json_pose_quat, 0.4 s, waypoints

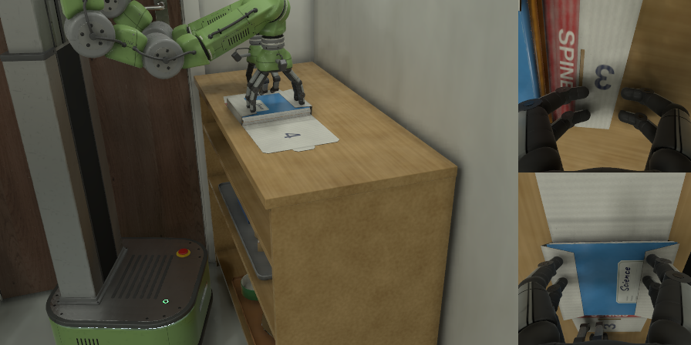R 482 20 38, 0 0 -100, -93 -37 0, 121, tips 18 -68 146, 18 69 146, -18 68 146, -18 -68 146. L 433 214 1, 4 -7 -100, -50 86 -9, 40, tips 18 28 130, 18 -28 131, -18 -28 131, -18 28 131. Base. Camera 591 -1445 545, -10 89 -44, 99 9 -5
{"right": {"position": [0.482, 0.020, 0.038], "rotation": [0.003, -0.829, 0.559, 0.000], "gripper": 0.121, "thumb": [0.018, -0.068, 0.146], "index": [0.018, 0.069, 0.146], "middle": [-0.018, 0.068, 0.146], "ring": [-0.018, -0.068, 0.146]}, "left": {"position": [0.433, 0.214, 0.001], "rotation": [0.010, -0.257, 0.966, -0.042], "gripper": 0.040, "thumb": [0.018, 0.028, 0.130], "index": [0.018, -0.028, 0.131], "middle": [-0.018, -0.028, 0.131], "ring": [-0.018, 0.028, 0.131]}, "base": [0.000, 0.000, 0.000]}

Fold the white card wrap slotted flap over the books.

{"right": {"position": [0.480, 0.019, 0.030], "rotation": [0.007, -0.828, 0.561, 0.000], "gripper": 0.120, "thumb": [0.018, -0.069, 0.147], "index": [0.018, 0.068, 0.146], "middle": [-0.018, 0.067, 0.147], "ring": [-0.018, -0.066, 0.147]}, "left": {"position": [0.437, 0.210, -0.001], "rotation": [0.011, -0.284, 0.958, -0.041], "thumb": [0.019, 0.028, 0.130]}}
